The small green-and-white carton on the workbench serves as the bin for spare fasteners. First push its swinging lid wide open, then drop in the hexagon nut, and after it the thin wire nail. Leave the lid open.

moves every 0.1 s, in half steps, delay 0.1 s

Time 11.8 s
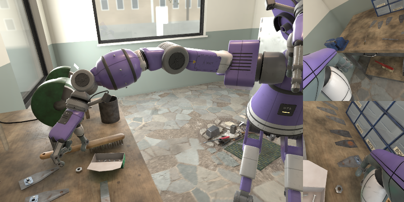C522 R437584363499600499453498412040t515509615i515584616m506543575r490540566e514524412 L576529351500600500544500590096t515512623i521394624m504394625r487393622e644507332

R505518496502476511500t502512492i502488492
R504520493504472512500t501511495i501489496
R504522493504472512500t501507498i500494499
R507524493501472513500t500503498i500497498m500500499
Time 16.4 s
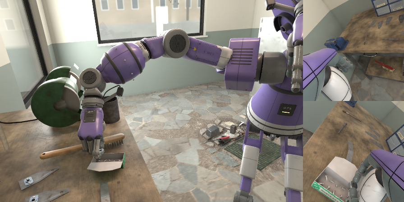C522 R457585366499600500506500400005t518532606i518560608m506544567r490541560e516514417 L576529351500600500544500590096t515512623i521394624m504394625r487393622e644507332

R502508501t500501500m500500499
Rm500499500
Rm500500501
Ri501497499
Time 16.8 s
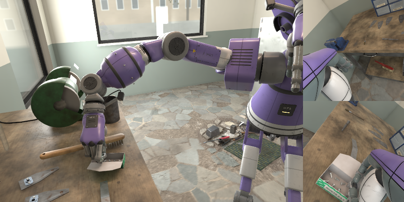C522 R457588366500600500506500400004t518532607i518560608m506544567r490541560e515515417 L576529351500600500544500590096t515512623i521394624m504394625r487393622e644507332

Ri500499500m500501500
Rt500499500i500501500m500500499
Rt500498500i500501500
Rt500497500i500502500
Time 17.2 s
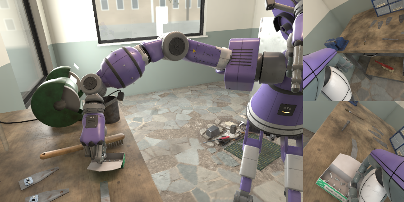C522 R457588366500600500506500400005t518532607i518560608m506544567r490541560e515515417 L576529351500600500544500590096t515512623i521394624m504394625r487393622e644507332

Rt500497500i500502500
Rt500495500i499506500m500500501r500500501
Rt499497500m500500504r500499503
Rm500500506r500499505
